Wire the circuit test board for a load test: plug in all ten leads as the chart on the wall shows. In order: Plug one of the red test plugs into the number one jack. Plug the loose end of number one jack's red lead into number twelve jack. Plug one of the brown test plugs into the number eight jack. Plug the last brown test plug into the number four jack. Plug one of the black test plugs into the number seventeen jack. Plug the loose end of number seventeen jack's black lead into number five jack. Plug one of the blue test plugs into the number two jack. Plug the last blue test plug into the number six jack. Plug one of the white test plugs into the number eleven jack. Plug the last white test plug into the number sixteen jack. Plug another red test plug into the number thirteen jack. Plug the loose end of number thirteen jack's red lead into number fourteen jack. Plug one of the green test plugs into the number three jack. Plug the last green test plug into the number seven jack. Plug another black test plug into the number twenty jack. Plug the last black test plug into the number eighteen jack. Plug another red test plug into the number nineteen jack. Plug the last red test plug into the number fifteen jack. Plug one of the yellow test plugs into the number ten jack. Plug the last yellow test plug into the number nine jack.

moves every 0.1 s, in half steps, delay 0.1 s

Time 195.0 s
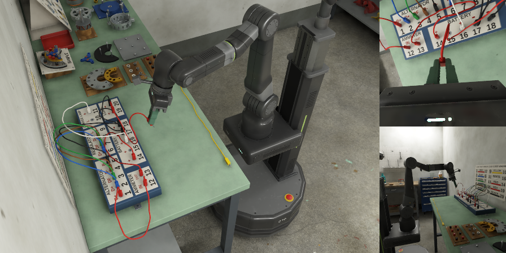C548 R460740475460589479475512596011e562678535

R430522503498482552500
R441556490497486540500
R452588480499490526500
R469602481
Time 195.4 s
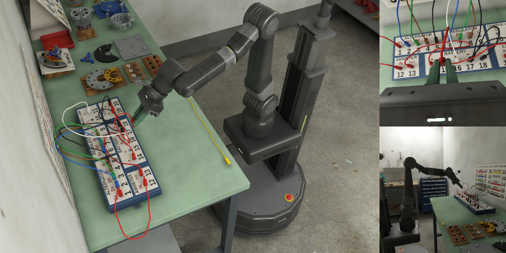C548 R445748475436572472460501592011e558679532

R483600490
R493576497
R500550500
R502528501
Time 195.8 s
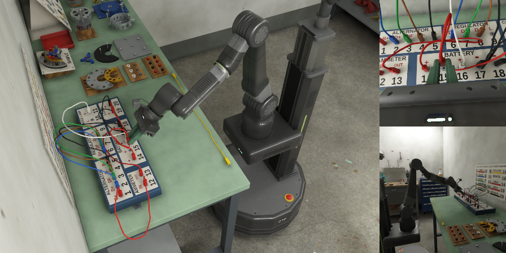C548 R441766472435570471459500591011e551682527

R501514503
R501510503
R501508503
hold
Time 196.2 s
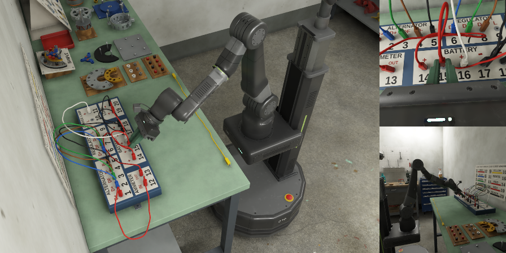C548 R441770472435570471460500591011e549682526

R500502500
hold
hold
R500508500
R500516500
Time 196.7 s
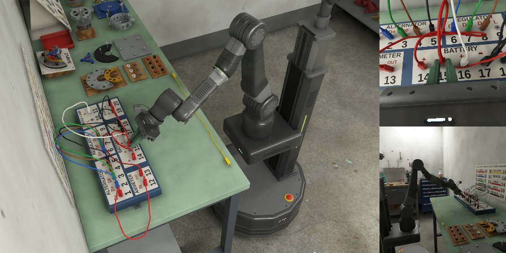C548 R441771472435570471460500591011e549682526

R498520499
R498520499501500498500
R496524498
R496530498502500496500
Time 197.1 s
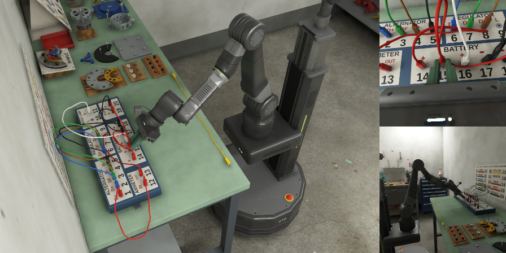C548 R441773472434570471459500591011e548683525

hold
hold
R500510500501500498500
R502502501500500500510
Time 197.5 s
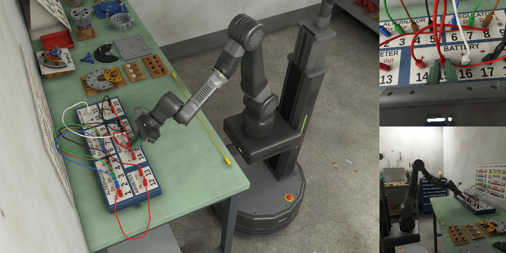C548 R441773472434570471459500591011e548683525

R502500501500500500508
R502498501
hold
R505494502
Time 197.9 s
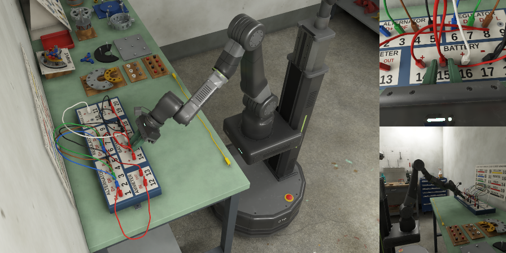C548 R442773472434570471460500591019e548683525

R524470511
R543444522
R560426536503496499500
R567420550511492496500
